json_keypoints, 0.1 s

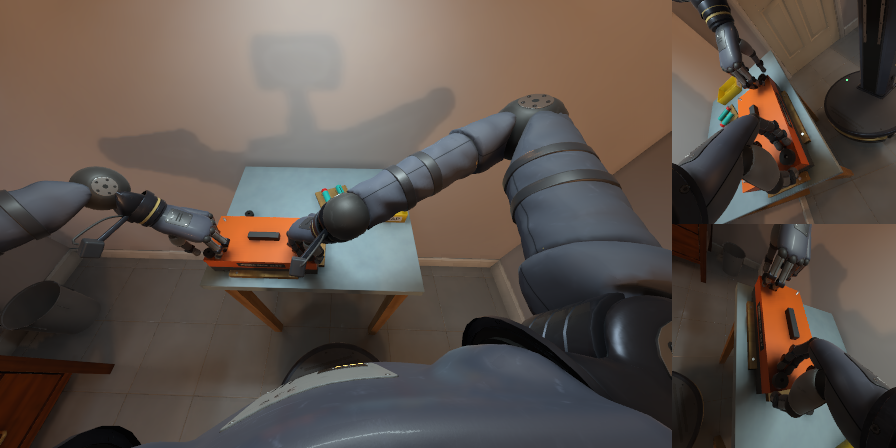R 375 -15 85, -7 -5 -100, 76 64 -9, 33, tips 14 22 124, 24 71 125, 6 71 125, -9 40 66, -21 39 60. L 441 221 85, 2 8 -100, 21 97 8, 35, tips 15 -22 124, 24 -72 125, 6 -72 125, -10 -40 66, -22 -39 60. Base. Head -14 55. Camera 119 -17 564, 56 -14 -82, -24 -97 0
{"right": {"points": [382.7, -8.6, 204.3, 354.4, -32.1, 87.0, 395.1, 2.2, 82.5], "thumb": [14.4, 22.5, 124.2], "index": [23.8, 70.7, 125.0], "middle": [6.0, 71.0, 124.9], "ring": [-9.5, 40.1, 65.9], "little": [-21.0, 39.4, 59.6]}, "left": {"points": [438.8, 211.2, 204.9, 446.7, 248.0, 87.7, 435.2, 194.3, 83.0], "thumb": [15.0, -21.7, 124.1], "index": [23.7, -71.8, 125.1], "middle": [6.0, -71.9, 125.4], "ring": [-9.8, -40.2, 65.7], "little": [-21.5, -39.1, 59.6]}, "base": [0.0, 0.0, 0.000], "head": [-0.243, 0.959]}

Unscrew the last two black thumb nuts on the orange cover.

{"right": {"points": [385.7, -12.1, 203.8, 349.6, -19.5, 86.5, 401.8, -8.5, 82.0], "thumb": [14.5, 22.4, 124.2], "index": [23.8, 71.2, 125.0], "middle": [6.0, 71.5, 124.8], "little": [-20.8, 39.5, 59.7]}, "left": {"points": [434.8, 213.0, 204.1, 459.3, 241.7, 86.9, 423.4, 199.6, 82.2], "thumb": [15.1, -21.2, 124.1], "index": [23.5, -72.4, 124.9], "middle": [5.8, -71.8, 124.8], "ring": [-9.9, -40.3, 65.8], "little": [-21.3, -39.1, 59.6]}}
